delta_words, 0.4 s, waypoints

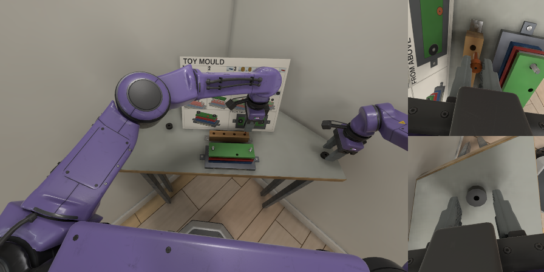R 500 564 304, 0 100 0, -24 0 -97, 47. L 172 500 384, 0 100 0, -4 0 -100, 17. Base. Camera 1422, 0 83 56, 100 0 0

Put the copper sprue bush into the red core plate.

R right 0 L left 44 up 41 near 97 tipleft 1 close 16
